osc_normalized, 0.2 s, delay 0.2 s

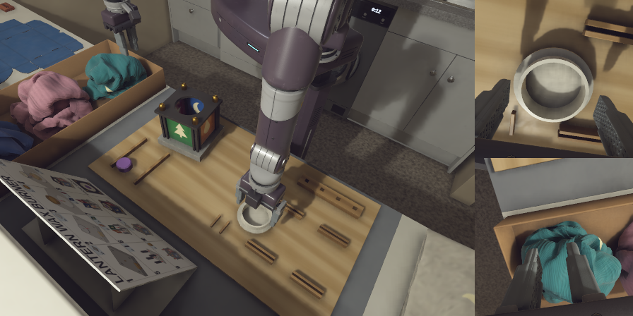R 383 -262 207, 0 0 -100, 94 35 0, 30. L 317 361 62, 0 -1 -100, -34 94 0, 94. Base. Camera 595 617 720, -39 -50 -78, -83 56 6

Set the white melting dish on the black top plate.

[0.000, 0.000, 0.000, 0.000, 0.000, 0.000, 0.37, -0.001, 0.005, -0.035, 0.000, 0.000, 0.000, -1.00, 0.000, 0.000, 0.000]
